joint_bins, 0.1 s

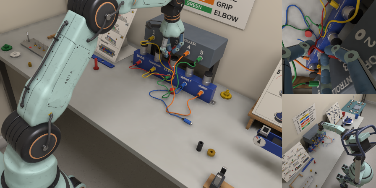R joints 4 21 68 1 65 -4, 607 -36 191, 25 -1 -97, 97 1 25, 24, tips 0 -40 147, 7 -5 145, -11 -4 146. Torso joints 118. Base. Camera -253 -500 729, 63 44 -64, 62 -78 8

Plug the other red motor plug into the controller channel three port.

128 128 128 129 128 128 40 128 128 128 134 132 131 126 128 129 128 128 128 128
